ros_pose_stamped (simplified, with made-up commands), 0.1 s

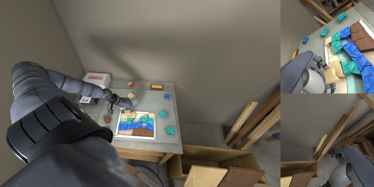R 487 -363 438, 0 0 -100, 100 0 0, 96, tips 15 -12 123, 21 106 124, 4 106 125, -13 107 122, -28 104 102. L 353 373 65, 0 1 -100, -77 63 1, 22, tips 15 -21 124, 16 -72 126, 6 -45 63, -10 -42 56, -22 -42 51. Head 40 50. Camera 109 50 736, 49 41 -77, 64 -77 0
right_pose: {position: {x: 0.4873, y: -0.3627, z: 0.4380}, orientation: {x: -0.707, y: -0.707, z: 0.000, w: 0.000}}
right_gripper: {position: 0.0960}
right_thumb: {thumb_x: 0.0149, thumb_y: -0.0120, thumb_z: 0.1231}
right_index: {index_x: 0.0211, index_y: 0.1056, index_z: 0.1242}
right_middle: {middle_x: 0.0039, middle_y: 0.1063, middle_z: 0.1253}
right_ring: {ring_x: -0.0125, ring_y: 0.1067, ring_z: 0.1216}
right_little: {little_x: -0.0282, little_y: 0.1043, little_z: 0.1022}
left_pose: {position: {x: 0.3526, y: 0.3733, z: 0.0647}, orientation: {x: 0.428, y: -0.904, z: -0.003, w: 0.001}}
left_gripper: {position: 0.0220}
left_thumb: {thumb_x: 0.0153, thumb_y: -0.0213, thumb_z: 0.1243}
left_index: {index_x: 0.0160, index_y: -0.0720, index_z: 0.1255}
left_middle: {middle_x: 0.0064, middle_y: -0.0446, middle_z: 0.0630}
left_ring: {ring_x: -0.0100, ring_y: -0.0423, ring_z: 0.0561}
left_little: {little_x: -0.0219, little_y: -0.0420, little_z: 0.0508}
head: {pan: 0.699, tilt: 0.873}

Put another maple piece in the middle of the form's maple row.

right_pose: {position: {x: 0.4873, y: -0.3631, z: 0.4379}, orientation: {x: -0.707, y: -0.707, z: 0.000, w: 0.000}}
left_pose: {position: {x: 0.3552, y: 0.3689, z: 0.0646}, orientation: {x: 0.471, y: -0.882, z: -0.003, w: 0.001}}
left_gripper: {position: 0.0068}
left_thumb: {thumb_x: 0.0172, thumb_y: -0.0419, thumb_z: 0.1193}
left_index: {index_x: 0.0181, index_y: -0.0514, index_z: 0.1204}
left_middle: {middle_x: 0.0064, middle_y: -0.0446, middle_z: 0.0629}
left_ring: {ring_x: -0.0105, ring_y: -0.0418, ring_z: 0.0568}
left_little: {little_x: -0.0214, little_y: -0.0416, little_z: 0.0510}
